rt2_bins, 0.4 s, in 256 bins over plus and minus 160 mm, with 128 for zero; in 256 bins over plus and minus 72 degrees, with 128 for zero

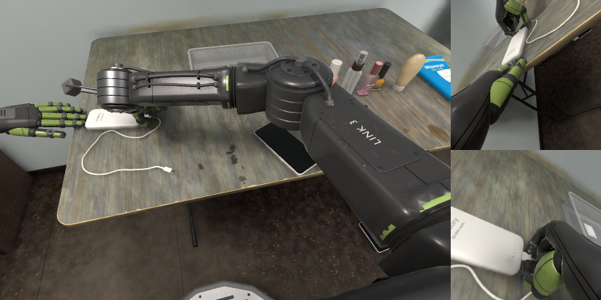R 582 77 737, 8 7 -99, 94 -34 5, 0, tips 14 36 105, 18 59 107, 7 45 63, -10 43 56, -22 42 51. L 595 327 704, 14 -22 -97, -19 95 -24, 30, tips 56 -104 75, 29 -144 96, 9 -154 102, -18 -145 98, -40 -123 85. Camera 96 -15 1191, 60 -14 -79, -23 -97 0

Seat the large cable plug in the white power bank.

0 127 125 128 128 128 130 254 128 128 128 128 128 128 128 128 128 128 128 128 128 128 128 128 131 128 128 128 128 168 128 128 128 127 130 130 127 127 127 128 128 128 128 128 128
